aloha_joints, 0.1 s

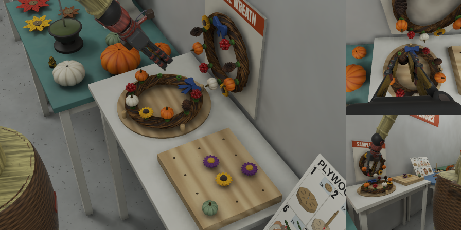R joints -42 17 36 92 98 -17 105, 589 403 131, 57 13 -81, 24 -97 1, 30. Torso joints 261. Base. Camera 399 -929 1151, 12 71 -69, 98 -19 -3
[-0.740, 0.291, 0.635, 1.608, 1.714, -0.292, 1.827, 0.22, 0.261, 0.000, 0.000, 0.000]

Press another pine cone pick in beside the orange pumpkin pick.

[-0.777, 0.329, 0.613, 1.581, 1.713, -0.262, 1.793, 0.00, 0.261, 0.000, 0.000, 0.000]
